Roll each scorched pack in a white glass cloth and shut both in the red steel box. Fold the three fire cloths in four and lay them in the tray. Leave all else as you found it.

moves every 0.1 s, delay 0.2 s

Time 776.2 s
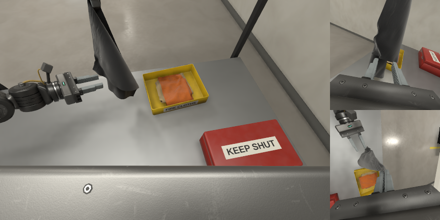C561 R455550354478588542466453581002e528493304 L438613342581527552554500416038e346556269 E500561

hold
hold
hold
hold
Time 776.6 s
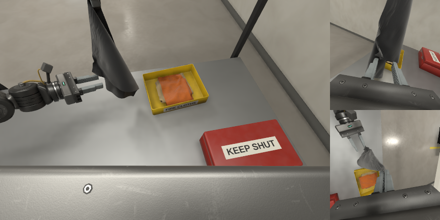C561 R455550354478588542466453581002e528493304 L438613342581527552554500416038e346556269 E500561

hold
hold
hold
hold
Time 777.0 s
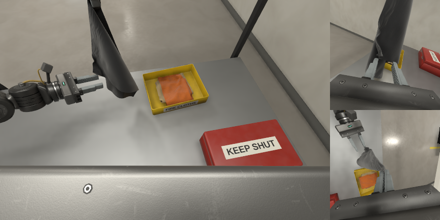C561 R455550354478588542466453581002e528493304 L438613342581527552554500416038e346556269 E500561

hold
hold
hold
hold
